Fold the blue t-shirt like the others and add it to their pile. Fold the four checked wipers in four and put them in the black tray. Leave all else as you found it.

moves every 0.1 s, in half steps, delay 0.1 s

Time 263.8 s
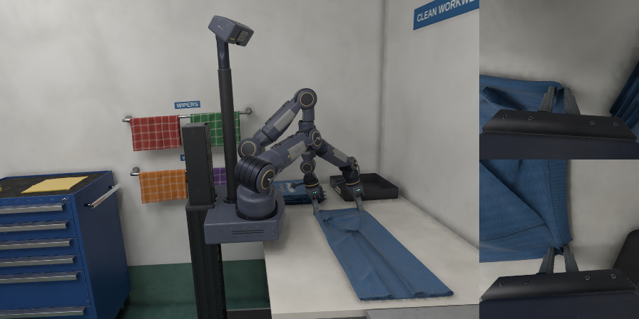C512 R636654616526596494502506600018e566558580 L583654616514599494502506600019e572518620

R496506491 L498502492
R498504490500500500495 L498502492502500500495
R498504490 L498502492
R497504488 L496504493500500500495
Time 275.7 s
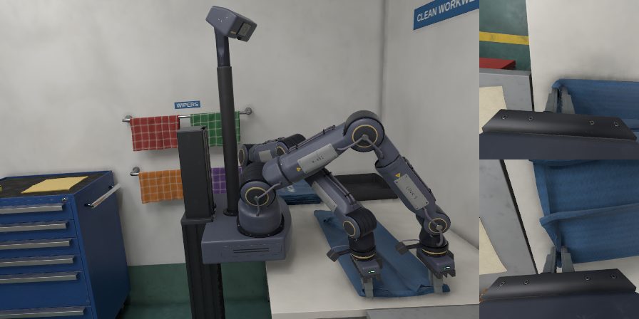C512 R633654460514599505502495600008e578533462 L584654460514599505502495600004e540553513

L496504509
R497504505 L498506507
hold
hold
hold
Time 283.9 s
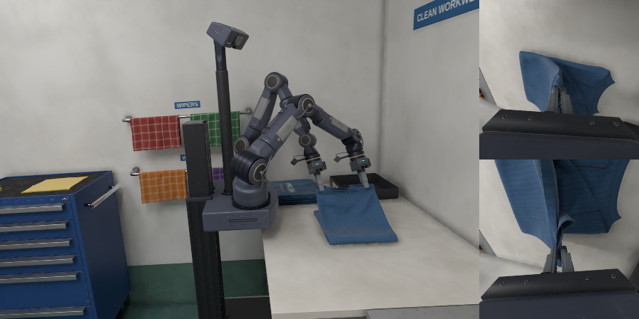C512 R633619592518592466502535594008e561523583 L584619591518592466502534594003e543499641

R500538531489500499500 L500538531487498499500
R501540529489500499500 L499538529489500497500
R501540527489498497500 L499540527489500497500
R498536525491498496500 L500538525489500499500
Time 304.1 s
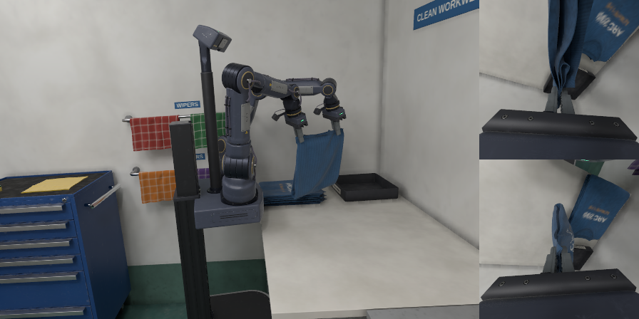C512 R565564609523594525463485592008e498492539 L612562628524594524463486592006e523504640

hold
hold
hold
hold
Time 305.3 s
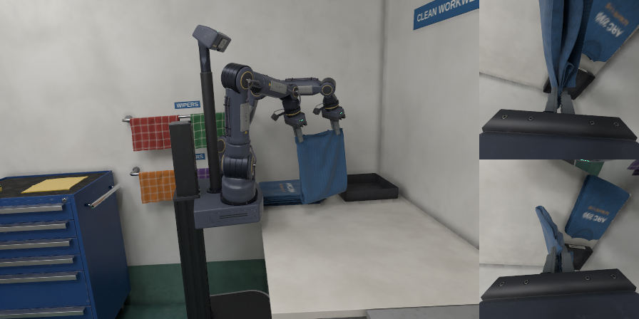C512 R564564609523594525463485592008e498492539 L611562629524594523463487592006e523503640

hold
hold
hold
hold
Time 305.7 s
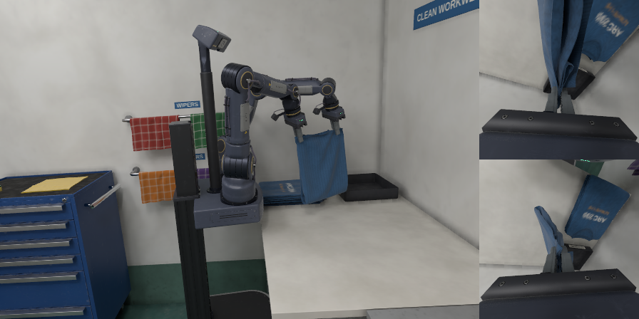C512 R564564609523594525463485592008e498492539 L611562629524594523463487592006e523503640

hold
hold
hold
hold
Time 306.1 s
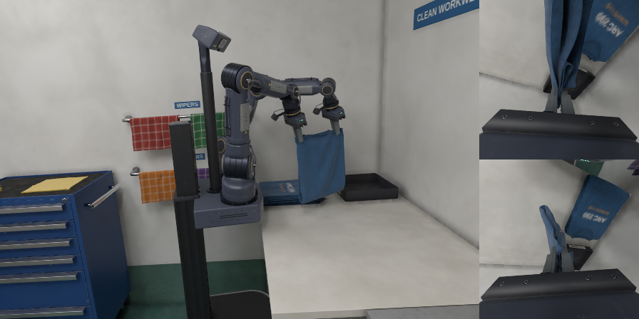C512 R564564609523594525463485592008e498492539 L611562629524594523463487592006e523503640

hold
hold
hold
hold
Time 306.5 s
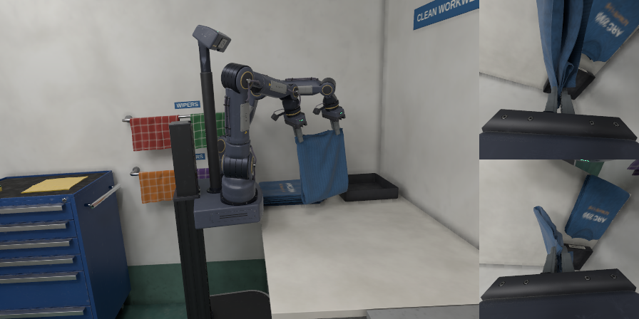C512 R564564609523594525463485592008e498492539 L611562629524594523463487592006e523503640

hold
hold
hold
hold
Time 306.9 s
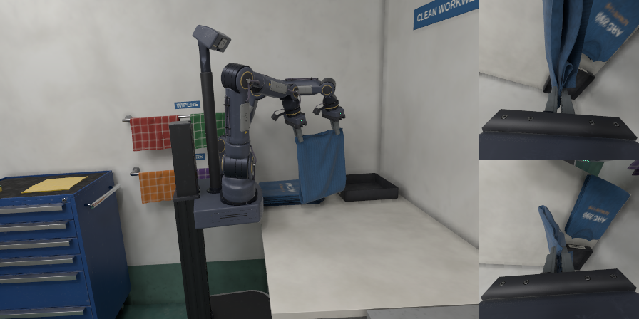C512 R564564609523594525463485592008e498492539 L611562629524594523463487592006e523503640

hold
hold
hold
hold
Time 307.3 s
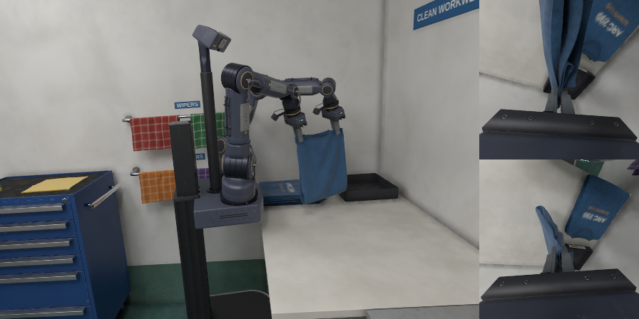C512 R564564609523594525463485592008e498492539 L611562629524594523463487592006e523503640

hold
R494498508502492501500 L488496519502492501500
R491496515507484504500 L479496538507484504500
R490494519509480504500 L475496548510480506500
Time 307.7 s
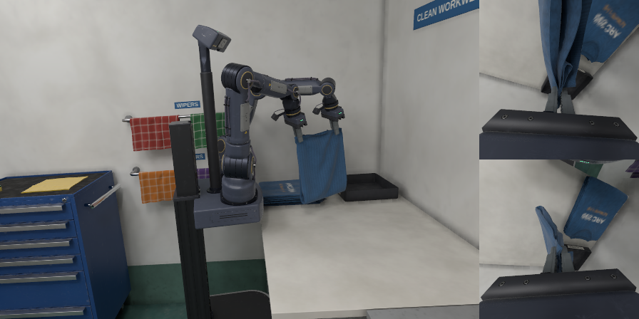C512 R564564611520594528458482589008e498492539 L609562633521594527458484589006e522503641

R490496519509480504500 L475496546510482506500
R490496519508480506500 L475496546507482504500
R488496519508482506500 L475496546507480504500
R488496519507482504500 L473496546510480506500
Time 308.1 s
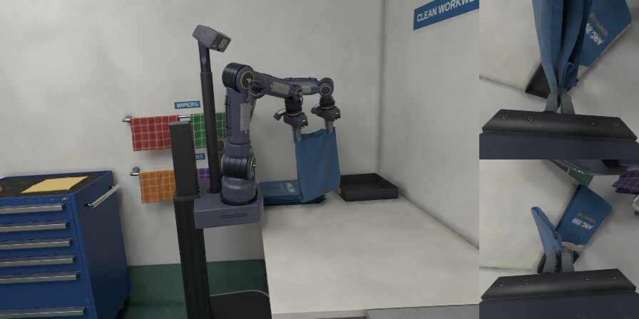C512 R562563615512593536447476581008e499492541 L605561642513593535447477582006e521502642

R490496519509482504500 L472496544510482506500
R491496521510480506500 L472496544510482506500
R489496521508480506500 L471498547508480506500
R489498521508482506500 L471498547508480506500
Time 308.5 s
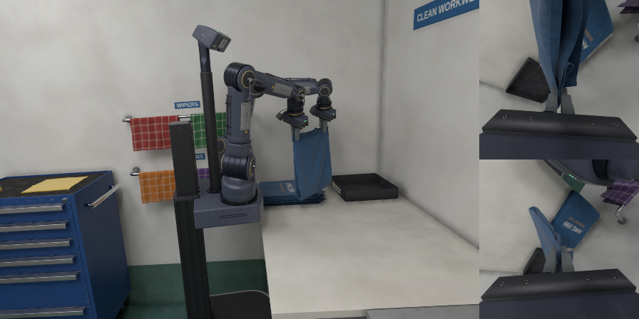C512 R560563619503591542438469572008e501491544 L599561652504591542438469572006e520501643

R489498523508482506500 L470498545508482506500
R489498523506482507500 L470498543506482507500
R489498523506482507500 L466498546506482509500
R490500525506482507500 L466498546506482509500
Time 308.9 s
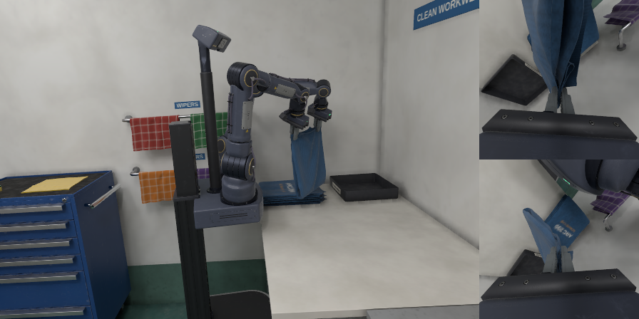C512 R559563624493588546431462562008e504491549 L593561661494589546431463562006e519500645

R490498525506482507500 L466498546506482507500
R490498525506482507500 L466498546506482507500
R490498525506482507500 L464498544506482509500
R488500526506482509500 L463498542506482509500
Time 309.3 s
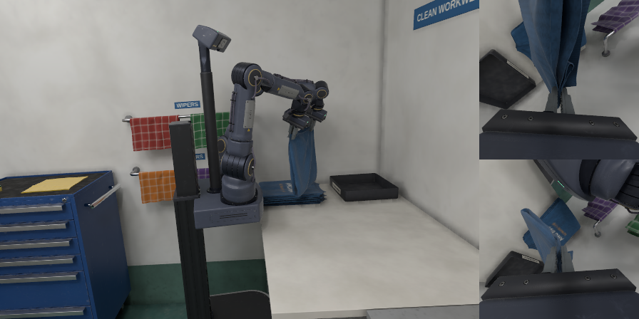C512 R557563629482586548425457550008e508491554 L586561671482586548425456551006e518499648

R488500526506482509500 L463500542506482507500
R488498526506482507500 L463498541506482507500
R488498526506482507500 L463498541506482507500
R488498526506484507500 L462498539506482507500
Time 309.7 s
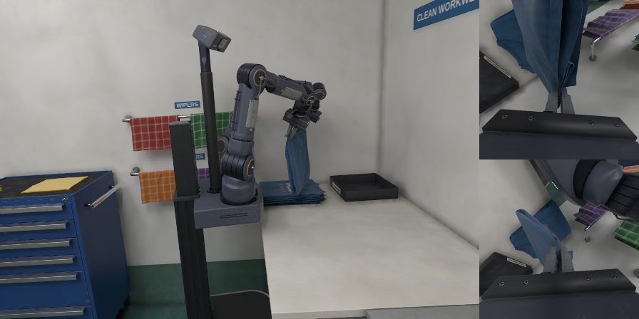C512 R555563634473583548422451540008e511491559 L579561679473583548422451540006e518499649

R488498526504484507500 L461500539504484507500
R486498526504484507500 L460498537504484507500
R484498527504484507500 L461498539504484507500
R484498527504486507500 L460498537504486507500
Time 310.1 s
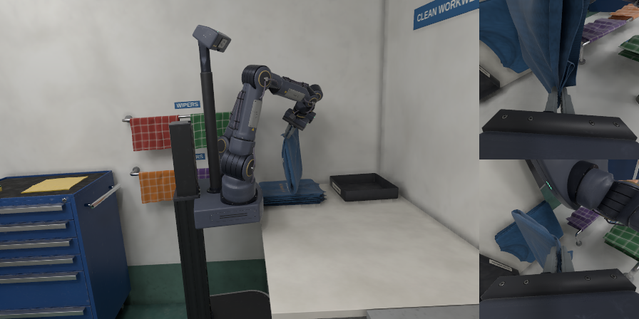C512 R553563640462580547421446529008e516493564 L571561687463580547421446529006e516498652

R484498527504486507500e515508533 L458498536504484507500
R484498525504484507500 L457498534504484507500
R482498525503484505500 L459498531502486508500
R481500521504486507500 L456498528502486508500
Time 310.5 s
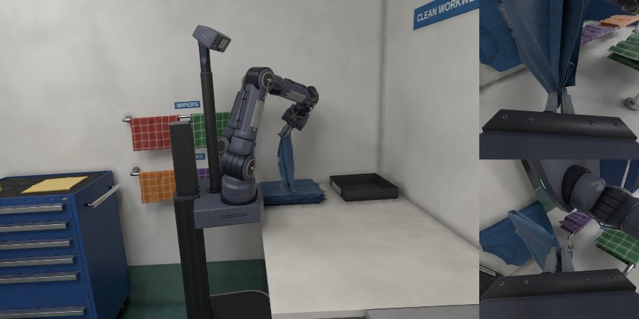C512 R549563646452576543421441518008e520495572 L562561696453577543421441518006e514497657

R478500520504486507500 L453498527504484507500
R478498520504486507500 L453500525504486507500
R476500521501488506500 L454500522502490508500
R472500520501490506500 L452500523501490506500e487494505
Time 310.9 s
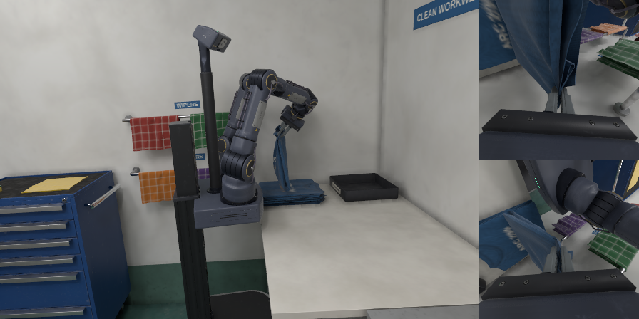C512 R545563651445573540423437509008e523497576 L552561701445573540423437510006e512495660

R466502519502490508500 L448502522503490505500e483494506
R465502515504490507500 L446502516504490507500
R464502511501490506500 L449502511502490508500
R460502506501492506500 L450502507501492506500
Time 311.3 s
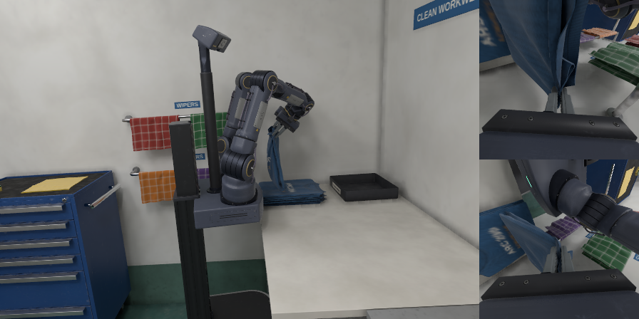C512 R538564655438570536426433503008e523497579 L541562705439570537426433503006e507494662

R457504503501496506500 L449504503501494506500
R454506499501498506500 L446506499
R450506498 L448506499501500504500
R446508497501500504500 L448508499501500504500
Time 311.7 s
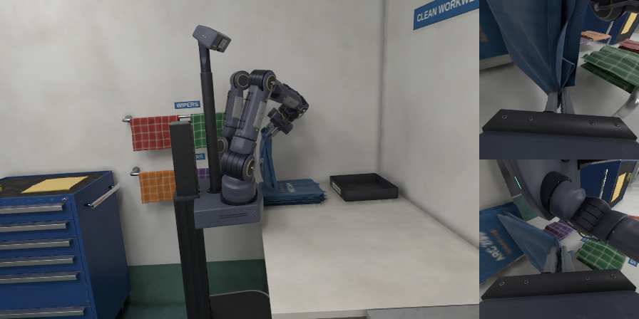C512 R529565656435568535428430501008e521496578 L531564706436568536428431501006e499492666

R446506497 L450508498499500504500
R467504498 L469504500
L489500499500498502500
hold
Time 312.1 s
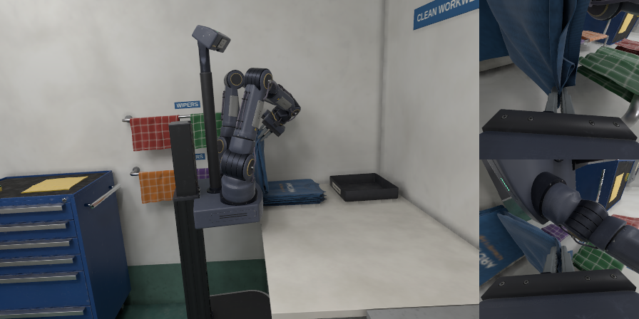C512 R521566656435567536429430502008e519495576 L524565706434567535429430502006e494491670

hold
hold
hold
L495496497
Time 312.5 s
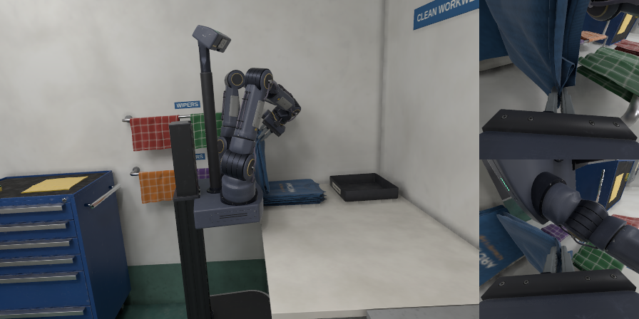C512 R522566656435567536429429502008e519495576 L524565706434567535429429501006e494491670

L495496495
hold
hold
hold
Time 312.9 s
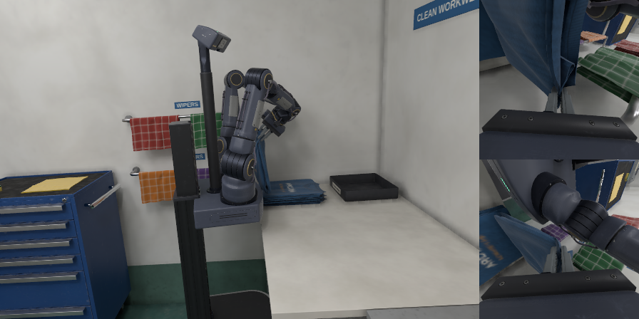C512 R522566656435567536429430502008e519495576 L524565706434567535429429501006e493491670

hold
hold
hold
hold
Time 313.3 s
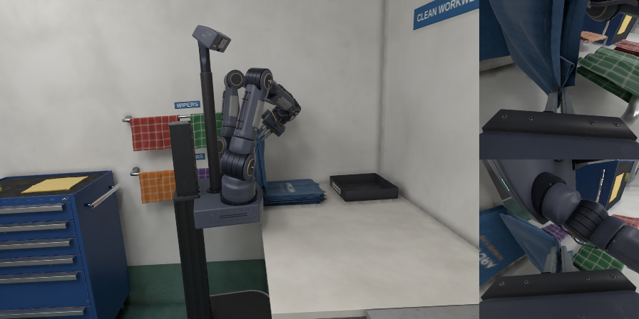C512 R522566656435567536429430502008e519495576 L524565706434567535429429501006e494491670

hold
hold
hold
hold
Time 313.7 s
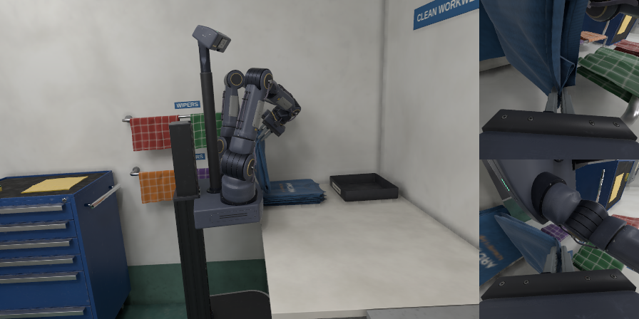C512 R522566656435567536429430502008e519495576 L524565706434567535429429501006e494491670

hold
hold
hold
hold
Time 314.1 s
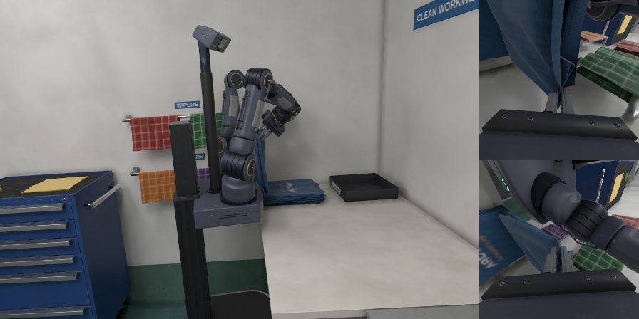C512 R522566656435567536429430502008e519495576 L524565706434567535429429501006e494491670

R487502497500498502500 L491500498
R477504498 L485504498500500502500
R473506499500500502500 L483506498
R474506496e488496501 L483506498
R474506496 L483506498502500501500
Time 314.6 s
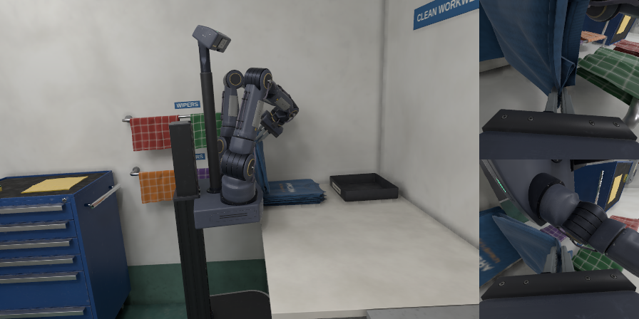C512 R518568656434566535430429501008e517494576 L521566706434566535430429502006e492491672

R474506496500500502500 L483506496
R474506496 L483506496500500502500
R477506498 L485506498
R483504498 L489504499
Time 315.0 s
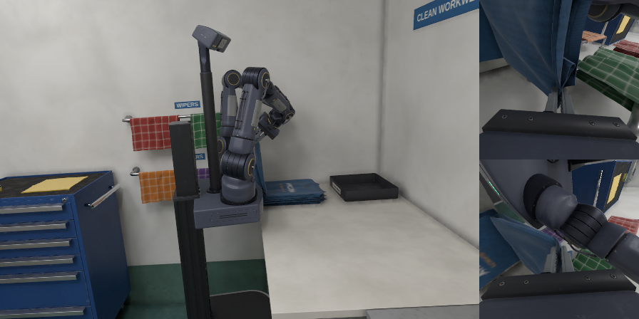C512 R513569655433565535431428502008e515494575 L518568706433565536431428501006e490491674

R493500498
hold
R500500498 L498500499
R503516497 L503516497
R512534497 L510534498
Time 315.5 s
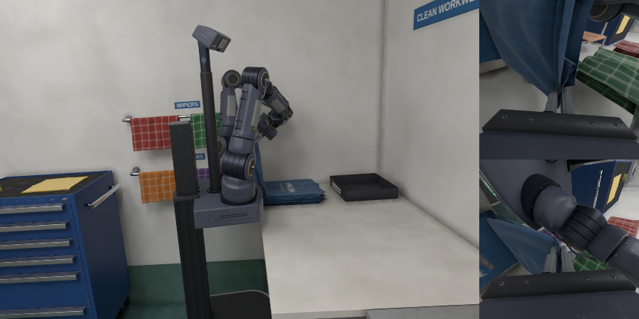C512 R512570655433565536430428502008e516494576 L517569706433565536430428501006e491491672

R520536497 L520534497
R528528497 L528526497
R536520497 L534518497500500498500
R543516497501498498500 L538516496
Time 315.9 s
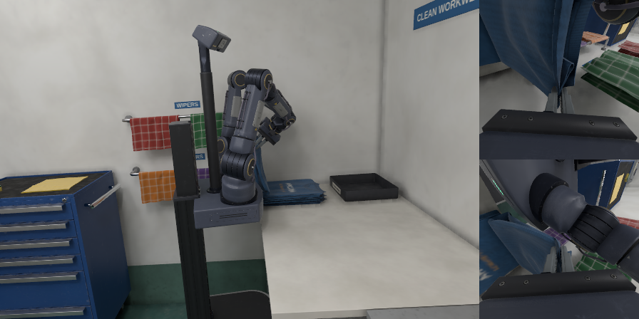C512 R517577655433565535431428502008e521496580 L523576706433565536431428501006e502492665

R545516497 L540514496501500496500
R541516498500500498500 L538516496
R540516496500500498500e517512518 L537516499
R541516498501500498500 L539518498500500498500
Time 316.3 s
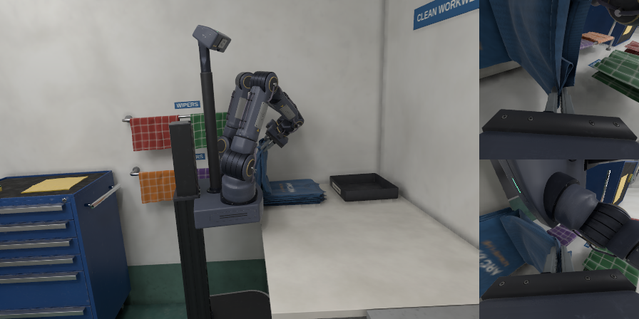C512 R525581655434566535430429501008e525499582 L530579705434566536430429501006e509494662

R541520498501500498500 L538518496
R539520498 L536518497501500498500
R538520496500500498500 L536518497501500496500
R538520496499500496500 L536518497
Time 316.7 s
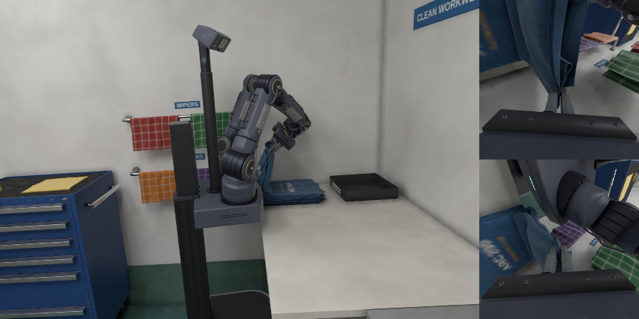C512 R535585655435567535429430501008e529502586 L539583705435567536429430501006e519498659

R538520496 L534520497
R534518497 L532520498500500498500
R520512499 L520512499
R506504499
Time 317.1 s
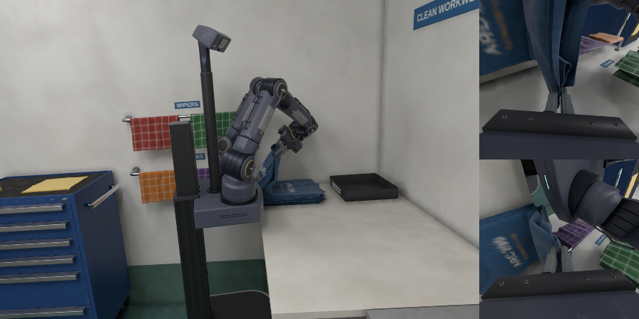C512 R543589654436568535428431502008e534505588 L547588705436568536428431502006e526503657

R498498499501500498500
L495496497502500500500
L498498499
hold
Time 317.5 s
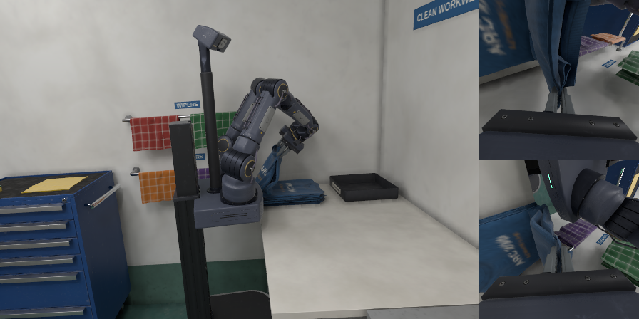C512 R544590655437569536427432501008e535506588 L548588705436568536427431502006e527503657

hold
hold
R514510498 L514508497500500498500
R530520496 L528518497
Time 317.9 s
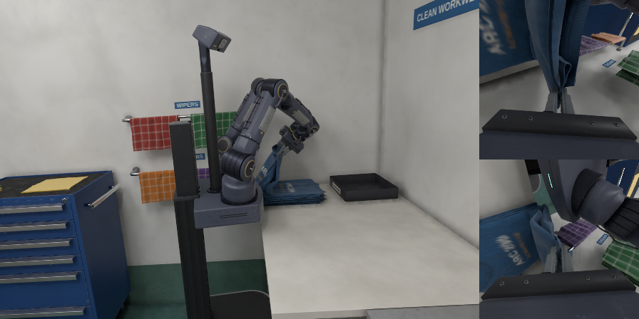C512 R544590655437569535427432501008e536506589 L548589705436568536427432501006e528504657

R538526496500500498500 L537524499501500498500
R536526497 L534526497
R535526499501498498500 L532526496
R535526499501498498500e521526517 L532526498499500496500
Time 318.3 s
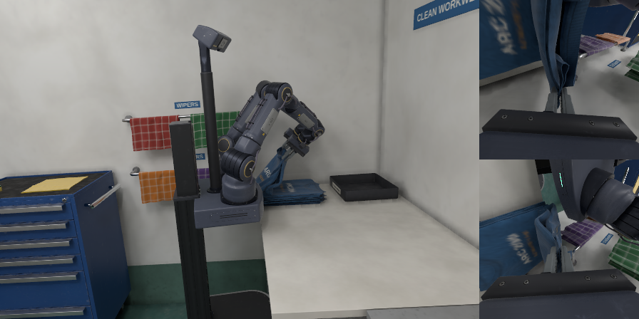C512 R553596654437569535426432502008e541512591 L556594705437569536426432501006e535509656

R534528497501500496500 L534528497
R534528497 L532528498
R534528497 L530528496501500498500
R534530497500500498500 L531528498501500496500
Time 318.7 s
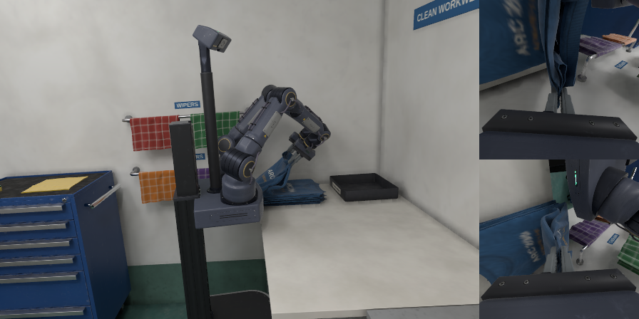C512 R561602654439571535425434501008e546517594 L564601705438570536425434502006e542515656

R532530498501500496500 L529528499
R531530498 L531530498
R530530496 L530532496501500496500
R530532496500500498500 L531532498
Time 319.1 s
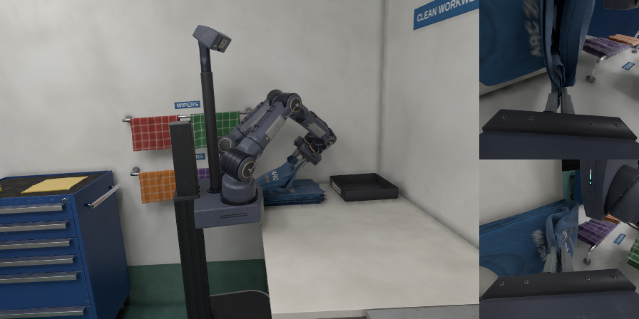C512 R567608654440571535424435501008e550522595 L570606705439571536424435502006e546520656

R528532497499500496500 L529532499
R529534499 L526534497500500498500
R529536499501500498500 L528534497499500496500
R526536497501500498500 L529534499
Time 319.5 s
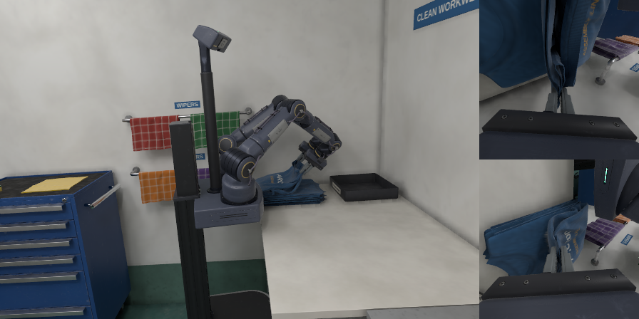C512 R575616654441573535423436502008e556531597 L577615704441572536423436502006e552529657

R524536498 L526536497
R524538498501500498500e516540513 L522538498501500498500
R522538498e516540513 L522538498
R520536499500500498500 L520536499
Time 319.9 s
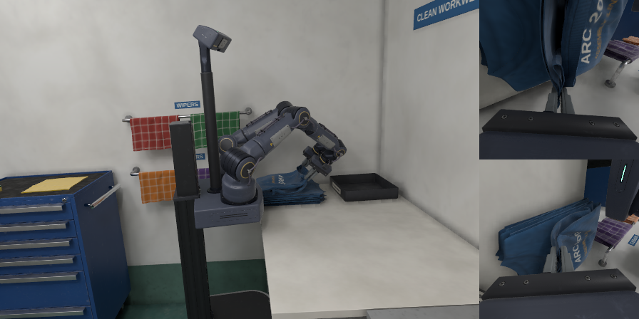C512 R581625654442573535422437501008e559539599 L583623704442573536422437502006e557537658

R520538497500500498500 L520538497500500498500
R518540497 L518540497
R516540498 L516540498
R514540498 L514538498
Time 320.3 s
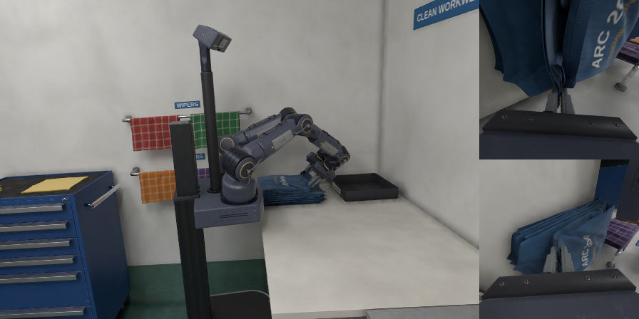C512 R585633654442574535422438501008e563547600 L588632704442573536422438502006e561546660

R508524498 L508524498
R501508498
hold
hold
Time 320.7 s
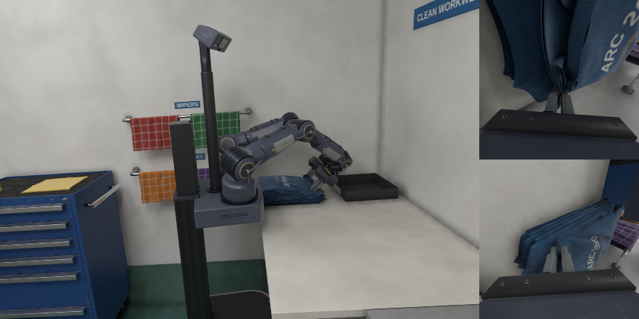C512 R587637654442573536422437501008e564551600 L589636704442573536422438502006e562549660

hold
hold
L500498500
L502498501
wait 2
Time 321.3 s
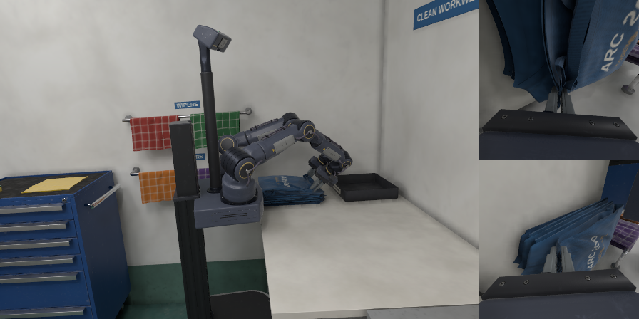C512 R587637654442573536422437501008e564551600 L590636704442573536422438502006e562549660

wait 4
R507498496499500496500 L504496499501500498500
R515494496 L510492499
R521490495499500496500 L514490498499498496500
R519490493499500496510 L512492499500498498506
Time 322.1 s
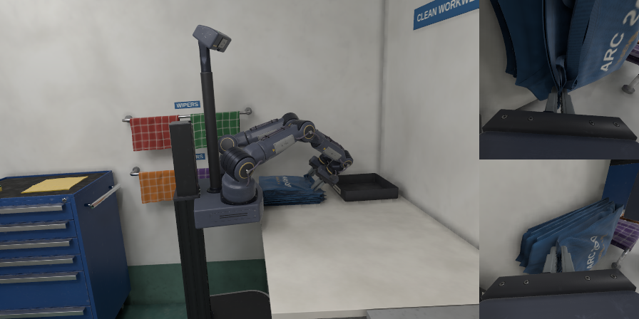C512 R589637654443574535421438501008e565552600 L591635704443574536421438502006e562550661

R507490496500500498504 L504490499
R495490497500498498515 L493492498500500500517
R491490498 L489490499
R489490499500500498523 L489490499500500498525
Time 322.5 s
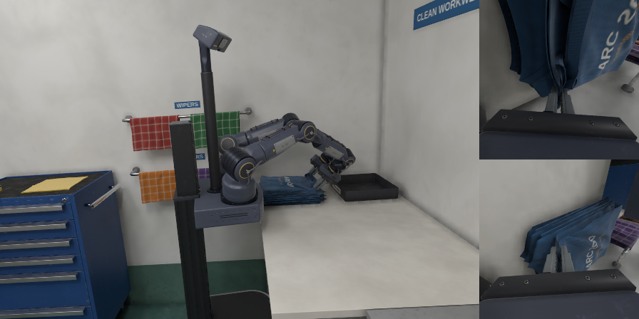C512 R590635653443575535421439501012e564550600 L592634704443574535421439501017e562549661

R489492499 L489490499
R489492499 L489492499
R494494500
hold
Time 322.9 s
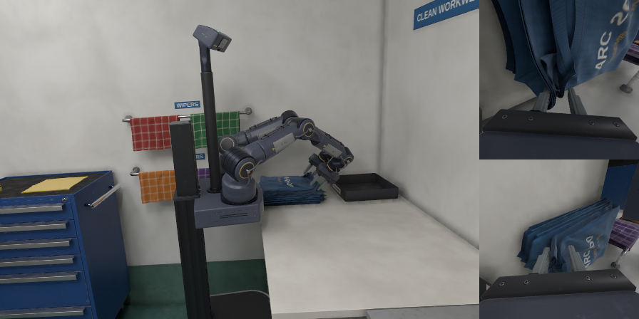C512 R589633653444575535420440502035e563548600 L590632704444575535421439502035e561546661

hold
R500498498 L500498500
R510500498497498495500 L510498499499498494500
R522502498493496487500 L520500499495496487500
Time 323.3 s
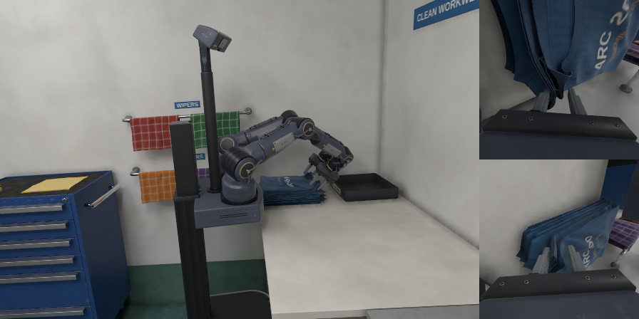C512 R589633653444575535420440502035e563548600 L590632704444575535421439502035e561546661

R527502499492494486500 L527502499492496484500
R529502499492494486500 L529502499492496484500
R530502496492496484500 L530500496492494486500
R530500496492496484500 L530500496492494486500
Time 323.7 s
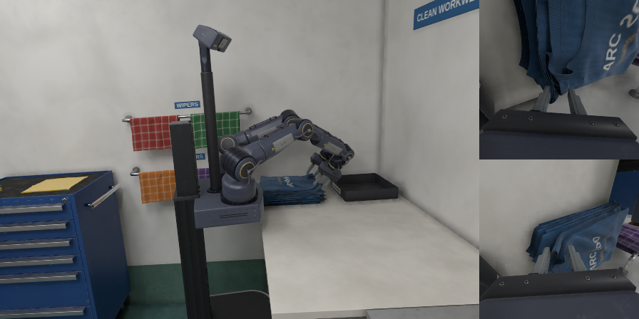C512 R595634653451583528414449502035e562550603 L597633705452583529414449502035e561546665

R532500498494496483500 L532500498492496484500
R537502499494496483500 L537500499494498483500
R539502498496498483500 L537502499496498483500
R538504496496498483500 L538504496496498483500
